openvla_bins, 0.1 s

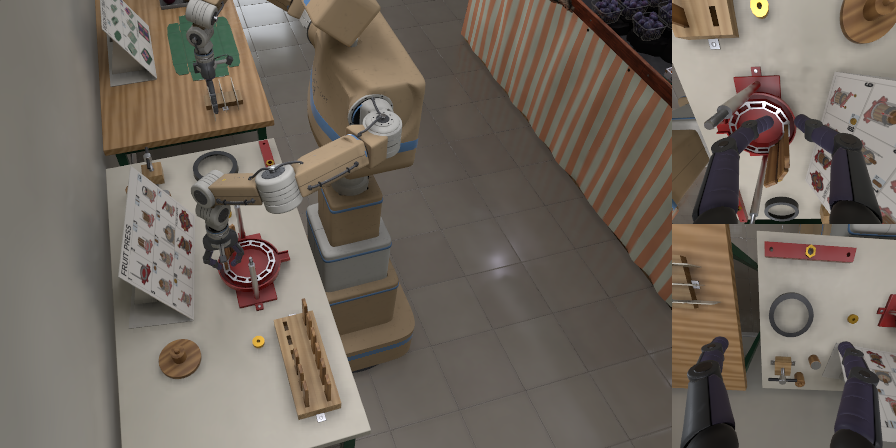R -414 -428 1938, -1 64 77, 29 74 -61, 126, tips 0 -74 146, 0 74 147. L -312 114 1643, -1 63 77, -96 22 -19, 24, tips 0 20 146, 0 -20 147. Base. Camera 1537, 1 -64 -77

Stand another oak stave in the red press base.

128 128 128 128 128 128 255 128 128 128 128 128 128 139 141 119 128 128 128 47 128 128 128 128 128 128 128 128 128
